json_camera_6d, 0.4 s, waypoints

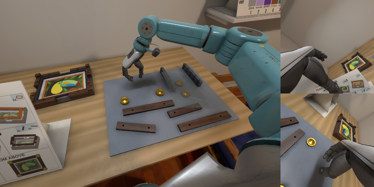R -22 -80 555, 23 61 76, -97 22 12, 28, tips 15 25 124, 24 68 126, 7 68 126. L -297 -74 31, -15 42 90, 44 84 -32, 96, tips 15 12 123, 21 -106 124, 4 -106 125. Base. Head -28 49. Camera 458, 0 -66 -75
{"right": {"position": [-0.022, -0.080, 0.555], "rotation": [0.099, 0.764, -0.638, -0.968, 0.224, 0.117], "gripper": 0.028, "thumb": [0.015, 0.025, 0.124], "index": [0.024, 0.068, 0.126], "middle": [0.007, 0.068, 0.126]}, "left": {"position": [-0.297, -0.074, 0.031], "rotation": [0.885, -0.349, 0.309, 0.442, 0.837, -0.322], "gripper": 0.096, "thumb": [0.015, 0.012, 0.123], "index": [0.021, -0.106, 0.124], "middle": [0.004, -0.106, 0.125]}, "base": [0.000, 0.000, 0.000], "head": [-0.487, 0.855]}

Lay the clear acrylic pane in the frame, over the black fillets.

{"right": {"position": [0.069, -0.065, 0.534], "rotation": [0.174, 0.747, -0.642, -0.894, 0.393, 0.215], "gripper": 0.028, "thumb": [0.015, 0.025, 0.124], "index": [0.024, 0.068, 0.126], "middle": [0.007, 0.068, 0.126]}, "left": {"position": [-0.297, -0.074, 0.031], "rotation": [0.885, -0.349, 0.310, 0.443, 0.837, -0.321], "gripper": 0.096, "thumb": [0.015, 0.012, 0.123], "index": [0.021, -0.106, 0.124], "middle": [0.004, -0.106, 0.125]}, "base": [0.000, 0.000, 0.000], "head": [-0.487, 0.855]}
